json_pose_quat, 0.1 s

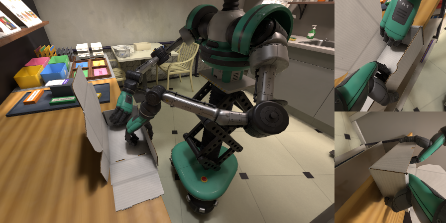R 575 33 843, 66 -9 -74, -3 99 -15, 15, tips 16 33 123, 21 64 125, 4 62 124, -13 61 122, -28 63 110. L 486 187 840, -17 8 -98, -91 38 18, 44, tips 16 -14 124, 20 -72 124, 4 -75 124, -13 -72 122, -28 -74 110. Base. Camera 543 658 1291, -27 -78 -57, -94 33 0
{"right": {"position": [0.575, 0.033, 0.843], "rotation": [0.352, -0.041, 0.933, -0.064], "gripper": 0.015, "thumb": [0.016, 0.033, 0.123], "index": [0.021, 0.064, 0.125], "middle": [0.004, 0.062, 0.124], "ring": [-0.013, 0.061, 0.122], "little": [-0.028, 0.063, 0.110]}, "left": {"position": [0.486, 0.187, 0.840], "rotation": [0.048, 0.551, -0.829, -0.079], "gripper": 0.044, "thumb": [0.016, -0.014, 0.124], "index": [0.020, -0.072, 0.124], "middle": [0.004, -0.075, 0.124], "ring": [-0.013, -0.072, 0.122], "little": [-0.028, -0.074, 0.110]}, "base": [0.000, 0.000, 0.000]}

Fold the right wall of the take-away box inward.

{"right": {"position": [0.575, 0.033, 0.836], "rotation": [0.357, -0.039, 0.931, -0.070], "gripper": 0.000, "thumb": [0.021, 0.066, 0.107], "index": [0.021, 0.049, 0.119], "middle": [0.004, 0.054, 0.121], "little": [-0.028, 0.062, 0.110]}, "left": {"position": [0.484, 0.188, 0.831], "rotation": [0.056, 0.550, -0.829, -0.089], "gripper": 0.048, "thumb": [0.015, -0.015, 0.124], "index": [0.021, -0.079, 0.125], "middle": [0.004, -0.076, 0.125]}}
